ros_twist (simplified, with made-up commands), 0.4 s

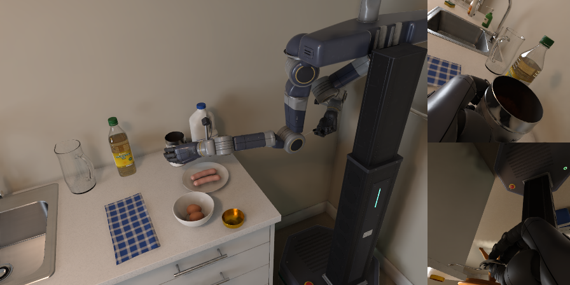R 241 -22 32, -44 90 5, -18 -4 -98, 0, tips 15 40 123, 22 53 124, 5 47 124, -10 43 56, -22 42 51. L 261 665 155, 91 15 -40, 16 -99 0, 69, tips 15 -8 125, 21 -91 126, 4 -93 125, -12 -92 121, -27 -90 109. Camera -809 856 877, 79 -26 -55, -36 -93 -8

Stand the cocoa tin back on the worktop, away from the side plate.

right_twist: {linear: {x: 0.000, y: 0.000, z: 0.000}, angular: {x: 0.00, y: 0.00, z: 0.00}}
right_gripper: {position: 0.000}
right_thumb: {thumb_x: 0.000, thumb_y: 0.000, thumb_z: 0.000}
right_index: {index_x: 0.000, index_y: 0.000, index_z: 0.000}
right_middle: {middle_x: 0.000, middle_y: 0.000, middle_z: 0.000}
right_ring: {ring_x: 0.000, ring_y: 0.000, ring_z: 0.000}
right_little: {little_x: 0.000, little_y: 0.000, little_z: 0.000}
left_twist: {linear: {x: 0.103, y: 0.133, z: -0.017}, angular: {x: -0.01, y: 0.00, z: 0.07}}
left_gripper: {position: 0.055}
left_thumb: {thumb_x: 0.000, thumb_y: 0.000, thumb_z: 0.000}
left_index: {index_x: 0.000, index_y: 0.000, index_z: 0.000}
left_middle: {middle_x: 0.000, middle_y: 0.000, middle_z: 0.000}
left_ring: {ring_x: 0.000, ring_y: 0.000, ring_z: 0.000}
left_little: {little_x: 0.000, little_y: 0.000, little_z: 0.000}
